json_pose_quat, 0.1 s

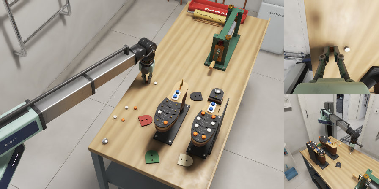R 598 724 17, 0 1 -100, 99 -14 0, 13. Base. Camera 740 -410 1210, -10 65 -75, 99 13 -1
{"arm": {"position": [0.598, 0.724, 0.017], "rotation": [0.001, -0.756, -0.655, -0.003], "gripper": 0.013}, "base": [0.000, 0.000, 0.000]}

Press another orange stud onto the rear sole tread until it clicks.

{"arm": {"position": [0.602, 0.715, 0.036], "gripper": 0.000}}
